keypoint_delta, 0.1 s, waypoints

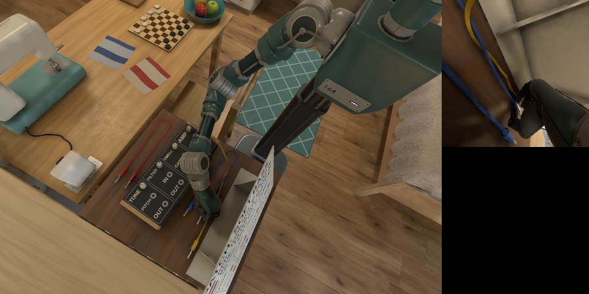R 42 795 57, -30 81 -50, 86 0 -51, 3, tips 17 34 106, 18 60 108, 6 43 74, -10 40 67, -21 39 60. Base. Camera 796, 13 92 37, 99 -13 0

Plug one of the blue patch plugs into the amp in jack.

R500501500503500499495500503t500503500i500496500m500500499r500500500l500500500 B500499500
